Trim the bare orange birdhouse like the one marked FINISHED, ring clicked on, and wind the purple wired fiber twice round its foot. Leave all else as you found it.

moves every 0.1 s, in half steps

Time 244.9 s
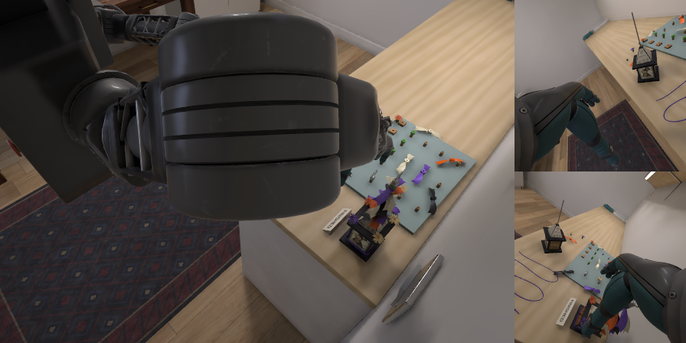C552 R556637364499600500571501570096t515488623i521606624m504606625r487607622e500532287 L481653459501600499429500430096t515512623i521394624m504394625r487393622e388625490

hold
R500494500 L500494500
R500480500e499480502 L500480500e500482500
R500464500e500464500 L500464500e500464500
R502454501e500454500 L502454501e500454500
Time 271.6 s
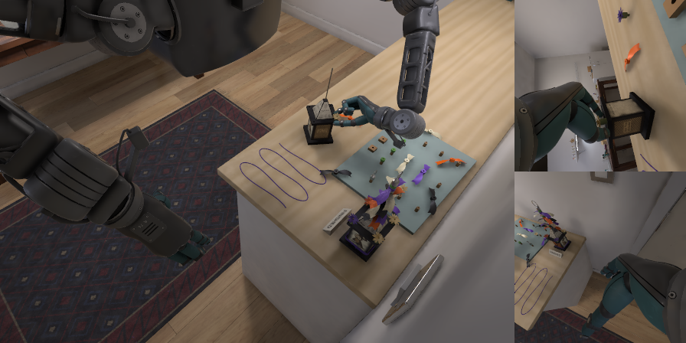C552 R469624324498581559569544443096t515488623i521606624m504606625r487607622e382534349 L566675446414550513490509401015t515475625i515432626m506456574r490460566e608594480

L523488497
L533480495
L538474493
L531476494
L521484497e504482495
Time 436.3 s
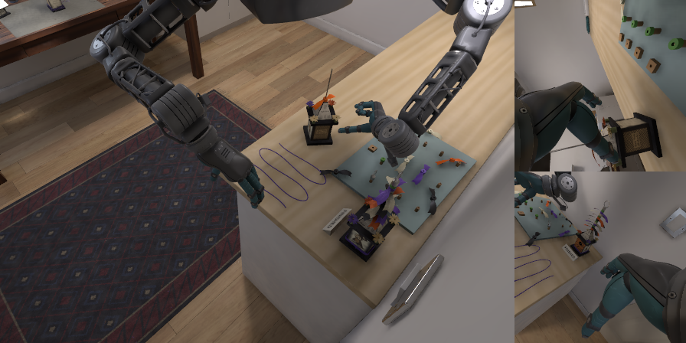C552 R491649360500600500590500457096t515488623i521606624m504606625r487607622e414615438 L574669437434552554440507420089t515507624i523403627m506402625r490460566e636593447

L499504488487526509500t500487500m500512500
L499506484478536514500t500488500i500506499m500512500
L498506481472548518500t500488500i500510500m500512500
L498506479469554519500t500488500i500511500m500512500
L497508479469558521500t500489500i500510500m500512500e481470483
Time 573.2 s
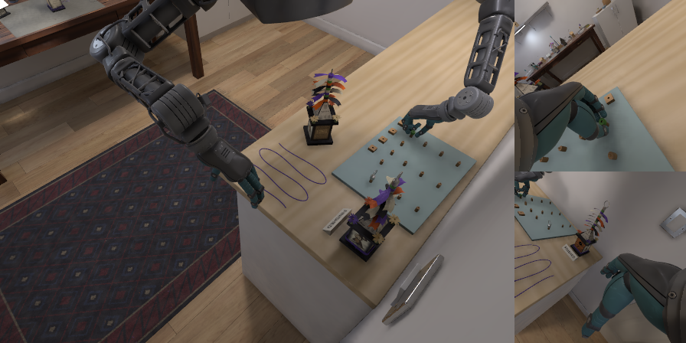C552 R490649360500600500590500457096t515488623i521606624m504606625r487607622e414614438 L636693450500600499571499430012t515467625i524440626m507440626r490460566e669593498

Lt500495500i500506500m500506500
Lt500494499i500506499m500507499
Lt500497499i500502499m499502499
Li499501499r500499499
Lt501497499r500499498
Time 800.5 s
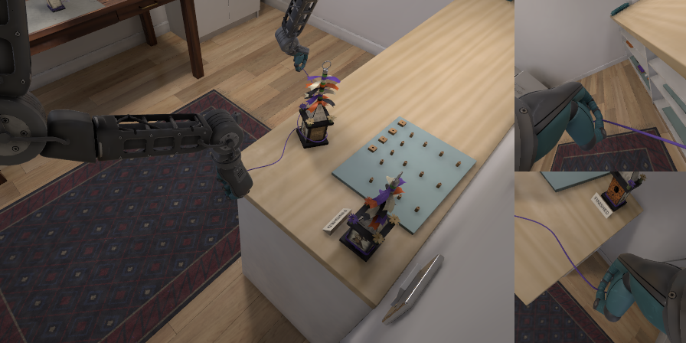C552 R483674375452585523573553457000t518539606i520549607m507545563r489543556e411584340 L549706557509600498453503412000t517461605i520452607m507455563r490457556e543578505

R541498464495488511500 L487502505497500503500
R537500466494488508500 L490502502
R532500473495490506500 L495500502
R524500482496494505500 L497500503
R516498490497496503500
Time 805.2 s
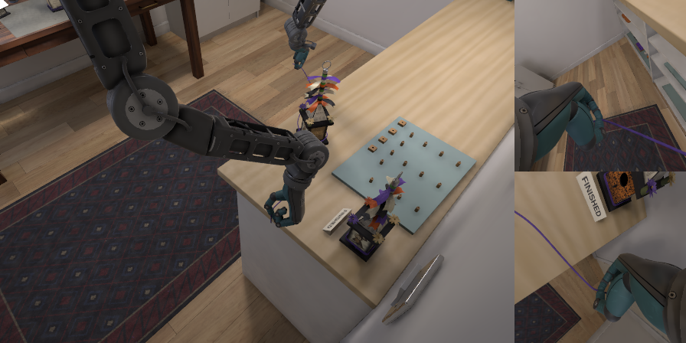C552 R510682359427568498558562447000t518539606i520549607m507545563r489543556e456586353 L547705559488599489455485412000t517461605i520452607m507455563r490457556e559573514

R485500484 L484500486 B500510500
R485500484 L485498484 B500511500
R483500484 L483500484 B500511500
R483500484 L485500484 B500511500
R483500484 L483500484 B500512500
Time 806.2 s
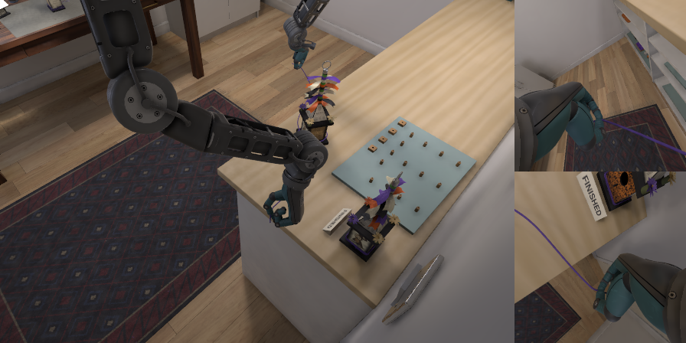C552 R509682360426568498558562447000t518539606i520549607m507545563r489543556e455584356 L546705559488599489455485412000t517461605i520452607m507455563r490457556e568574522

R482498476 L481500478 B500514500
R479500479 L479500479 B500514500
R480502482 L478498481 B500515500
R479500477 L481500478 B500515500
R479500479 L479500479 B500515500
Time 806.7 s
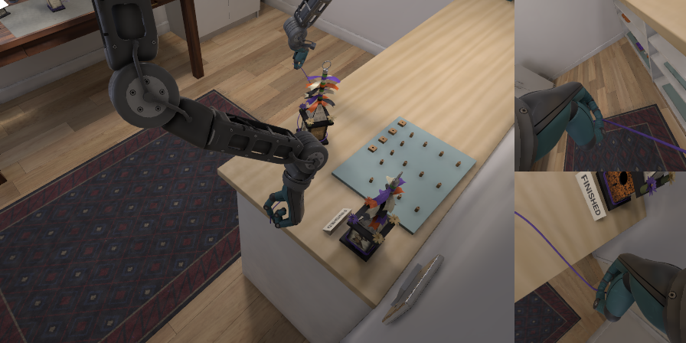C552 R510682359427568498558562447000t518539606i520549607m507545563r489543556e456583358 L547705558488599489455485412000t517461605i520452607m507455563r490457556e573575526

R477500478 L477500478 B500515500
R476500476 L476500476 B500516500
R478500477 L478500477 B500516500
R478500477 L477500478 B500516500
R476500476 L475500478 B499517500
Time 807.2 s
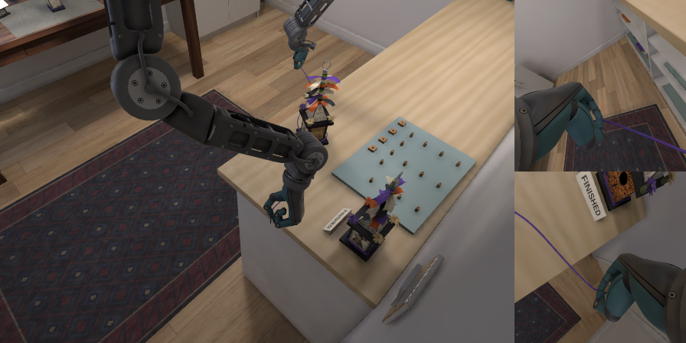C552 R510682359427568498558562447000t518539606i520549607m507545563r489543556e456581360 L547705558488599489455485412000t517461605i520452607m507455563r490457556e578576530

R476500476 L474500475 B499517500
R474500479 L475500478 B500517500
R476498476 L478500475 B500517500
R475500473 L477500474 B500517500
R475502478e485488484 L473500477 B500517500
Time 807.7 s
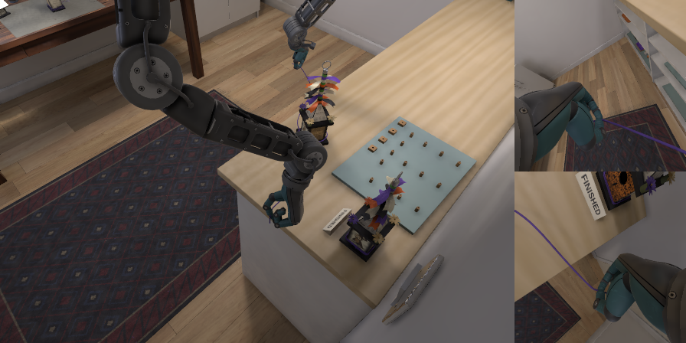C552 R509682359426568498558562447000t518539606i520549607m507545563r489543556e457579364 L546705558488599489455485412000t517461605i520452607m507455563r490457556e583579535

R475500473498500499500 L475500473 B500517500
R475498473 L474500475 B500518500
R474500475 L476500476 B500518500
R476500476 L474500475 B500518500
R472500474 L474498475 B500518500
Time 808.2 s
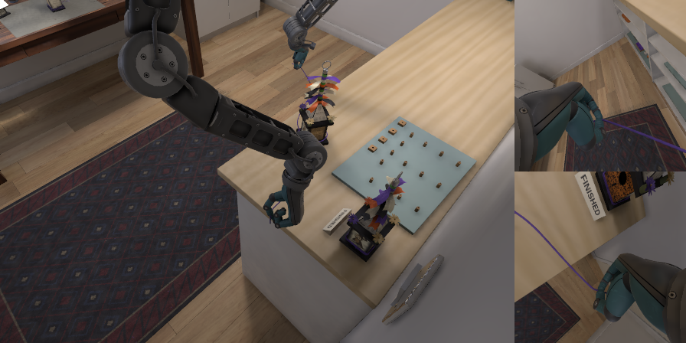C552 R509682359427568498558561447000t518539606i520549607m507545563r489543556e459576367 L546705558488599489455485412000t517461605i520452607m507455563r490457556e587581539

R474500475 L472500474 B499518500
R474500475 L474500475 B499518500
R472500474 L472500474 B500518500
R476500471 L476500471 B500518500
R475500473 L475500473 B500518500
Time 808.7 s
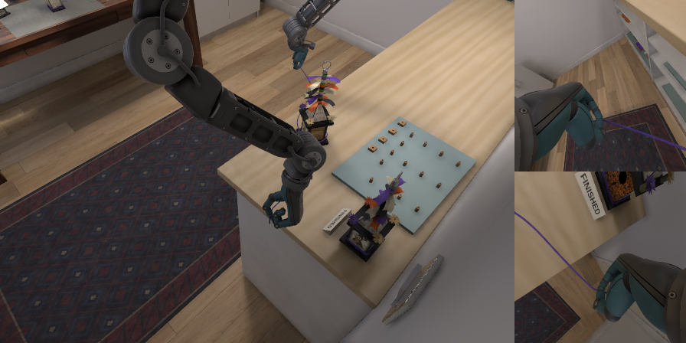C552 R509682359427568498558561447000t518539606i520549607m507545563r489543556e461574372 L546706558488599489455485412000t517461605i520452607m507455563r490457556e590584543

R472500474 L473498477 B500518500
R475500473 L474500475 B500518500
R474500475 L474500475 B500518500
R474500475 L474500475 B500518500
R474500475 L474500475 B500518500
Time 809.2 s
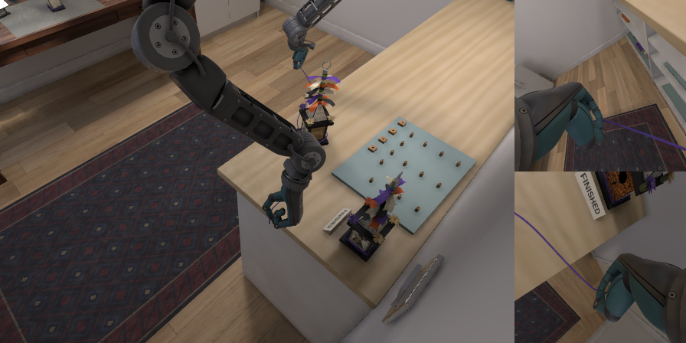C552 R509682358427568498558561447000t518539606i520549607m507545563r489543556e464571377 L546705558488599489455485412000t517461605i520452607m507455563r490457556e593586547

R474500475 L474500475 B500518500
R474500475 L475500473 B499518500
R475500473 L475500473 B499518500
R474500475 L474500475 B500517500
R477498474e492486490 L477500474 B500517500
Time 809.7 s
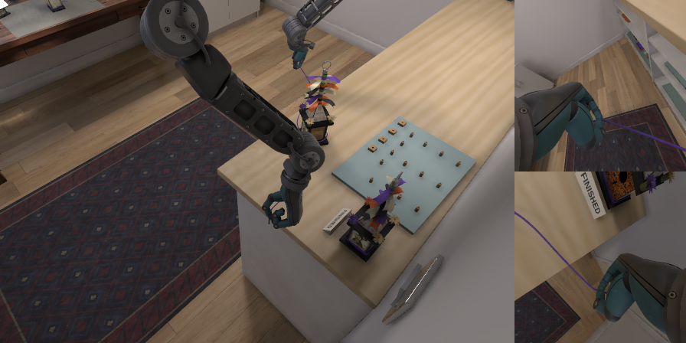C552 R509682358427568498558561447000t518539606i520549607m507545563r489543556e467568383 L546705558488599489455485412000t517461605i520452607m507455563r490457556e595589550

R474500475 L474500475 B500517500
R474500475 L475498478 B500517500
R478500477 L477498474 B500517500
R476500476 L476500476 B500517500
R476500476 L476500476 B500517500
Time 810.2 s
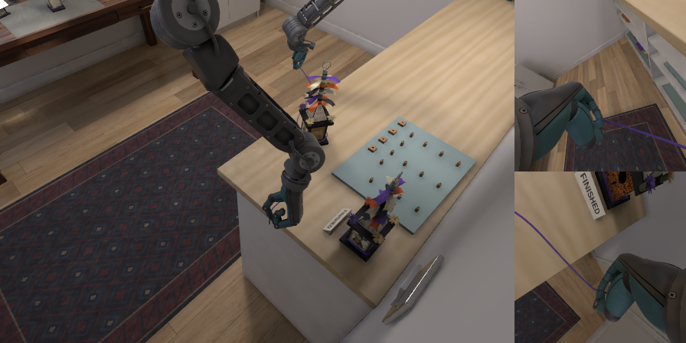C552 R509682358427568498558561447000t518539606i520549607m507545563r489543556e471566387 L546705557488599489455485412000t517461605i520452607m507455563r490457556e597591553

R476500476 L477500478 B500516500
R478500477 L476500476 B500516500
R477498478 L476500476 B499516500
R477500478 L477500478 B499516500
R477500478 L478500481 B500516500
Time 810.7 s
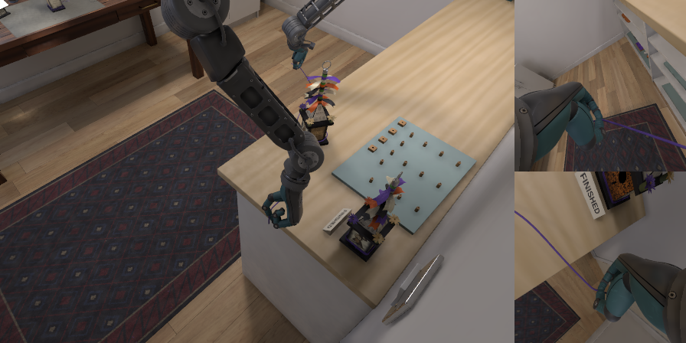C552 R508682359427568498558561447000t518539606i520549607m507545563r489543556e475564393 L545705558488599489455485412000t517461605i520452607m507455563r490457556e598592555

R479500477 L479498477 B500515500
R479500477 L479498477 B500515500
R476500480 L476500480 B500514500
R480498480 L481500478 B500514500
R479500479 L479500479 B500514500
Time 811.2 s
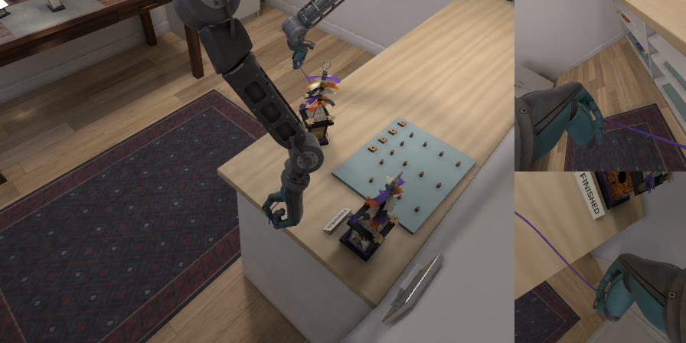C552 R509682358427568498558561447000t518539606i520549607m507545563r489543556e480563398 L545705557487599489455485412000t517461605i520452607m507455563r490457556e599593557

R480500480 L482500481 B500514500
R481500483 L482500481 B500513500
R480500480 L482500481 B500513500
R482500481 L480500482 B500512500
R485500484 L483500484 B500512500
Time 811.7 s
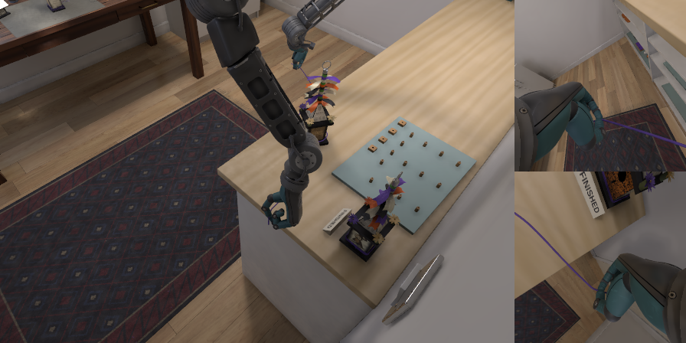C552 R509682358427568498558561447000t518539606i520549607m507545563r489543556e484562403 L546705557488599489455485412000t517461605i520452607m507455563r490457556e599594559

R483500484 L483500484 B500512500
R483500484 L483498484 B500512500
R485500484 L482498485 B499511500
R485500484 L485500484 B499510500
R484500486 L484500486 B500510500
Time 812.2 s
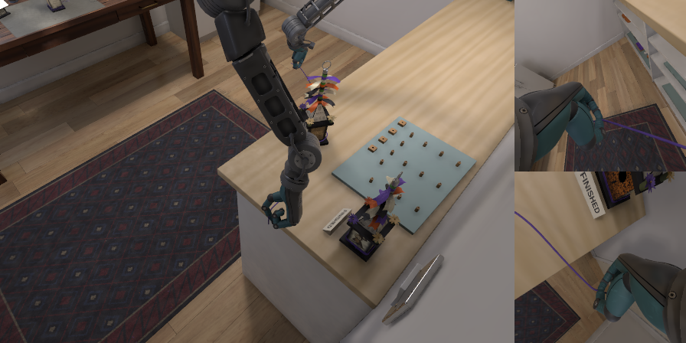C552 R508682358427568498558561447000t518539606i520549607m507545563r489543556e488561407 L545705558487599489455485412000t517461605i520452607m507455563r490457556e598594560

R487498485 L488500483 B501510500
R486500487 L488500488 B500509500
R486500487 L486500487 B499509500
R485500489 L485500489 B500509500
R491500487 L491500487 B500508500
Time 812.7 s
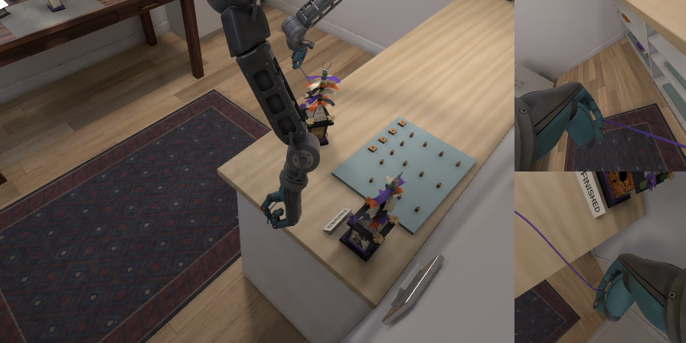C552 R508682358427568498558561447000t518539606i520549607m507545563r489543556e492561410 L545705558487599489455485412000t517461605i520452607m507455563r490457556e598594561

R492500488 L492500488 B500507500
R486500492 L486500492 B500507500
R493500490 L492500490 B500507500
R493500492 L491500491 B500506500
R493500492 L493500492 B500505500
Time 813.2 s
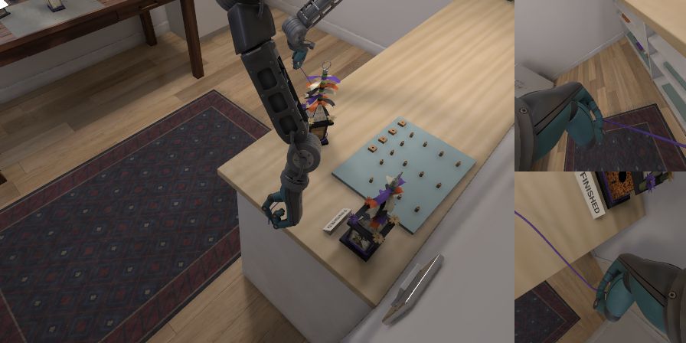C552 R509682358427568498558561447000t518539606i520549607m507545563r489543556e495561413 L546705557488599489455485412000t517461605i520452607m507455563r490457556e597593561

R491498491 L492498494 B500505500
R494500493 L494498495 B500505500
R496500494 L494500493 B500504500
R495500496 L494500493 B500503500
R494500495 L494500495 B500503500
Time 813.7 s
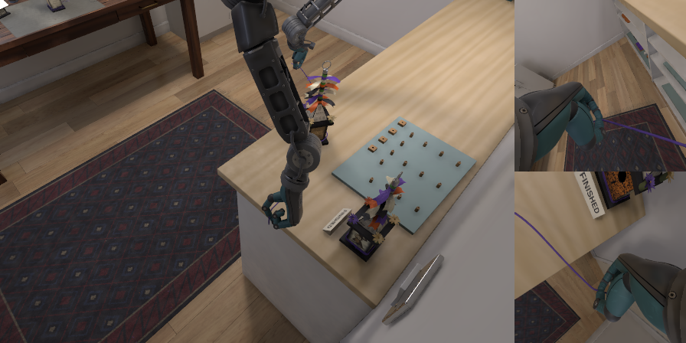C552 R509682358427568498558561447000t518539606i520549607m507545563r489543556e497561414 L545705557487599489455485412000t517461605i520452607m507455563r490457556e597593561

R495500496 L496500498 B500503500
L498500499
R499500497 L499500497 B500502500
hold
R498500499 L500500500
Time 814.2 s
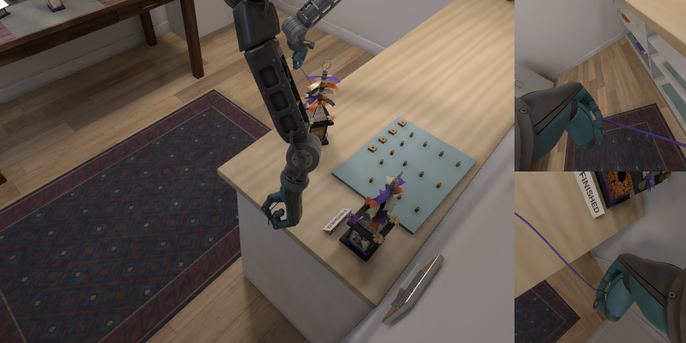C552 R509682358427568498558561447000t518539606i520549607m507545563r489543556e498562415 L546705557487599489455485412000t517461605i520452607m507455563r490457556e597593562

hold
hold
hold
L500500500
hold
hold
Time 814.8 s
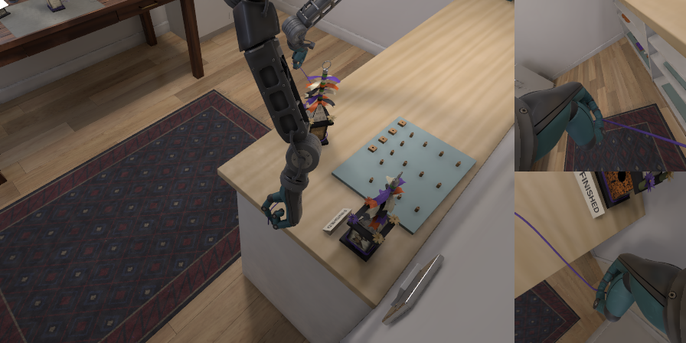C552 R508682358427568498558561447000t518539606i520549607m507545563r489543556e498561415 L545705557488599489455485412000t517461605i520452607m507455563r490457556e597593561

hold
R505496504502496501500
R512490508503492503500 L500500500498500499500
R524480515506486507500 L501500503496502498500e494498513
R533472524507480508500 L503500503495504498500e494498517
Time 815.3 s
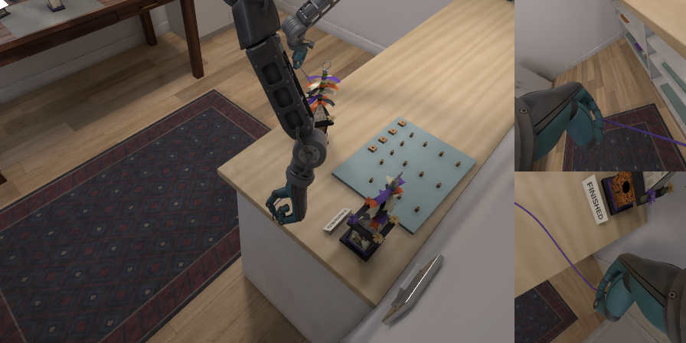C552 R512679360425566494560565453000t518539606i520549607m507545563r489543556e496560414 L546705557488599488454484413000t517461605i520452607m507455563r490457556e596592562

R541466530510474511500 L502502505495504498500e495498515
R549462533511472514500 L503502503493504497500e496500514
R553460533509470513500 L504502506493506497500
R554462536509468513500 L502502505492506499500e498498514
R553464533509468515500 L500502504492508499500
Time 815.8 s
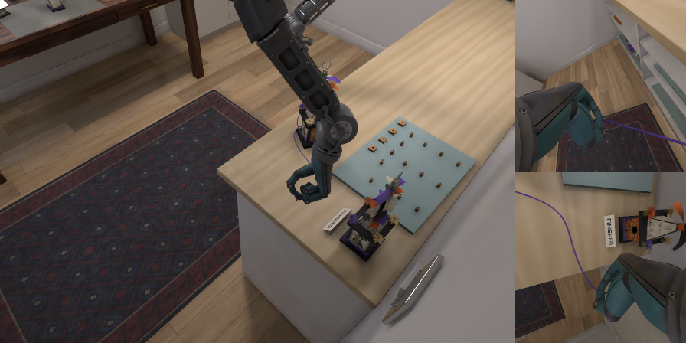C552 R525668368422558478562575476000t518539606i520549607m507545563r489543556e494555412 L546706558489598482449479416000t517461605i520452607m507455563r490457556e595592566

R558466533506468516500 L503502503490508498500
R558468531504468515500 L504504502489508499500
R562470528504466515500 L503504503488510501500
R563476526502464514500 L503504503487510500500
R565482525501462512500 L503504503487512500500
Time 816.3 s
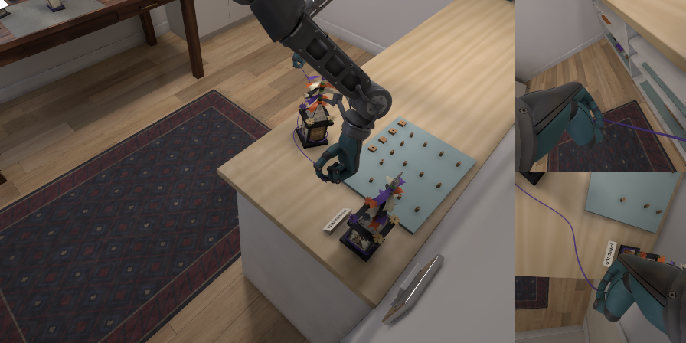C552 R542660375425549454555583498000t518539606i520549607m507545563r489543556e499556410 L547707559488595472442471424000t517461605i520452607m507455563r490457556e596592569

R565488521499462511500 L501506503486514502500
R568492515498464510500 L500506500485516504500
R570498516497466507500 L500508500484518506500
R570502516496466505500 L500508500484518506500
R567502517497468503500 L500508500485518509500
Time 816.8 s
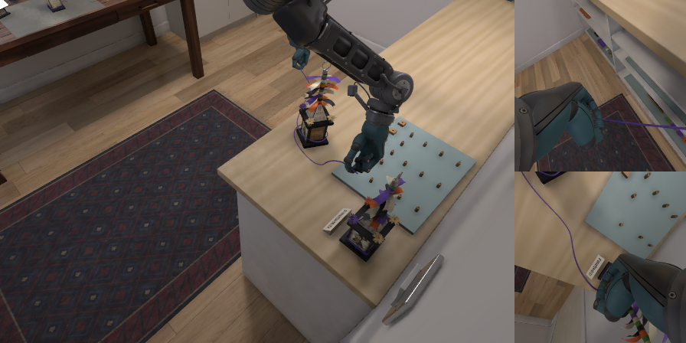C552 R560659379441542431548587513000t518539606i520549607m507545563r489543556e508560410 L546708559478590462433458439000t517461605i520452607m507455563r490457556e598592571

R566502519497472503500e539512500 L500508500485520509500
R567502522497474503500 L500510500484520510500
R566504524497474503500i502492494 L500510500484520510500
R564506529497476501500 L500510500487518509500
R563504531497476501500 L498508499489518510500e515502511
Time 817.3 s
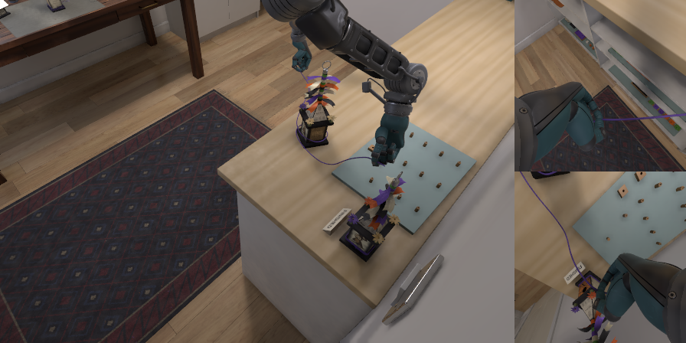C552 R579659385459539418542588521000t518539606i520549607m507545563r489543556e518564411 L545710558463582456428445458000t517461605i520452607m507455563r490457556e602593572

R561504534497476501500 L498506499489516510500e515500516
R560504538498476499500 L502506501490512508500
R558504542500476500500 L498504499491510509500
R553506542499476502500 L499504497494508508500
R554506546500476500500 L502502501495506506500
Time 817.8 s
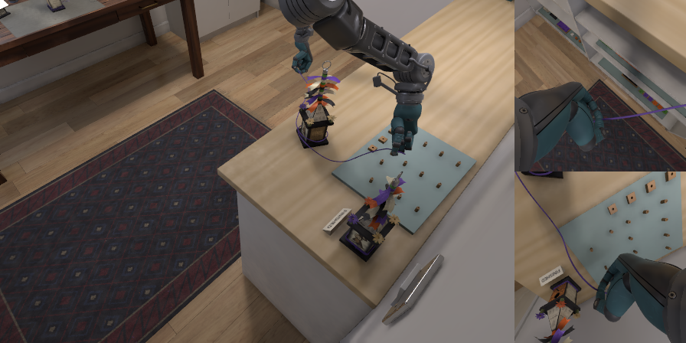C552 R595660395478538410536589529000t518539606i520549607m507545563r489543556e527568414 L545711558452575454429436470000t517461605i520452607m507455563r490457556e606593574

R549506551502476501500 L504502502498504505500
R546506554504476502500 L503500499498502505500
R544506553504476500500e527506508 L503500497e508498512
R541506556504476500500e525504507 L504500500498500504500e505498518
R537506559506476501500 L505500502e509498515
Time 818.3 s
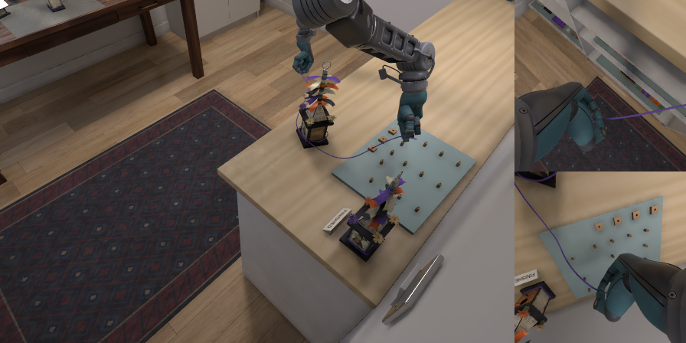C552 R607662410498541409528588539000t518539606i520549607m507545563r489543556e534571417 L546711558449572453432433472000t517461605i520452607m507455563r490457556e608593576

R532508554507478503500 L507498499499500502500e510500507
R527506547505480502500 L504498500
R518504532504486502500 L504500500499498502500
R510504522504492500500
R505502509
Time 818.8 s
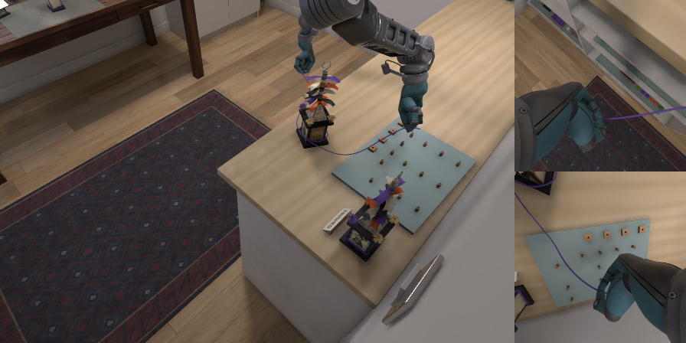C552 R613664419510545411521586546000t518539606i520549607m507545563r489543556e538572419 L547711558448571453433432472000t517461605i520452607m507455563r490457556e610593577

L501500498
hold
hold
R502502505500498500500 L500500500501500503500
R504504515503496499500 L500500500503502503500
R509510528508494497500 L498500499505502504500
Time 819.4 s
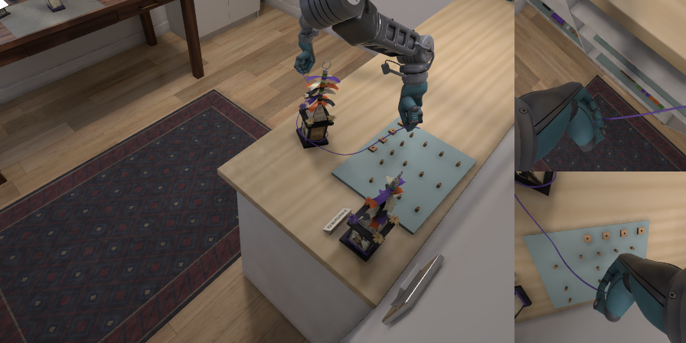C552 R614664421511545412521586547000t518539606i520549607m507545563r489543556e538572420 L547711558447571453433431471000t517461605i520452607m507455563r490457556e611593577

R512514541511492496500 L495498498506502507500
R515516553511490496500 L495500498505502509500
R517518560513488495500 L497500501507504510500
R513518563515486496500 L496498500507504510500
R509518563514486498500 L496498498505502509500
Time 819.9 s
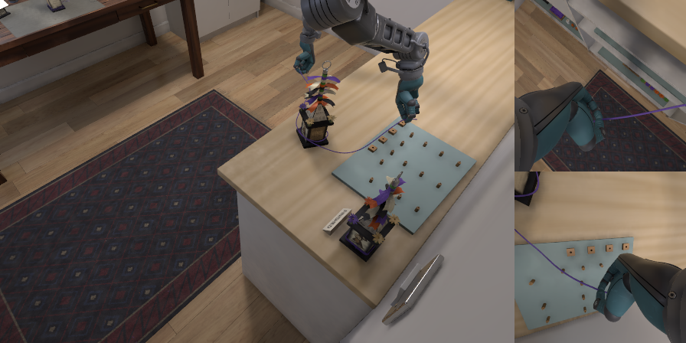C552 R618669435521554419519579558000t518539606i520549607m507545563r489543556e539575423 L546711557441569459438428469000t517461605i520452607m507455563r490457556e615593576

R506516564514488498500 L496498498506502507500
R503516565512488497500 L499500502506502507500
R497516565512488499500 L499500497506502507500
R494516566513488501500 L500500500505502504500
R493514565511490501500 L500498500505502504500
